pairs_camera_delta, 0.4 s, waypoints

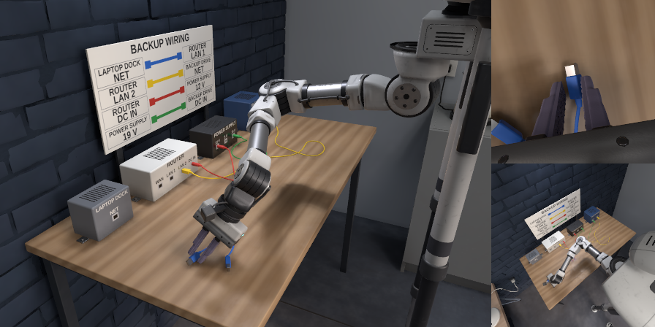R -110 208 901, -56 79 27, -77 -61 19, 19. Base. Camera 597, -1 -90 -43

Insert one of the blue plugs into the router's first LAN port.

position x=-6 y=+3 z=+5 rotation rx=-0.2 ry=+0.2 rz=-0.7 grip=-4 | base forward=+0 left=+0 turn_left=+0.0
